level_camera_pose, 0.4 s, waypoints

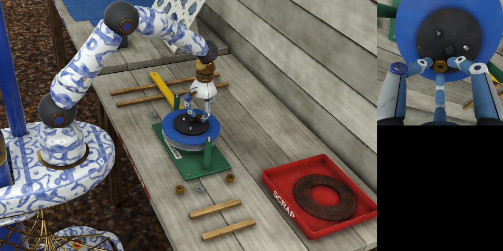R 99 923 1277, 0 100 0, -36 0 93, 32, tips 0 -25 146, 21 12 147, -21 12 147. Base. Camera 1063, 4 61 79, 100 -6 0
R525731569500600500464500593032t500500500i500500500m500500500 B500500500

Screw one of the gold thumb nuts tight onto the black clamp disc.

R525731569500600500403500524033i499500500m501499500 B501501500
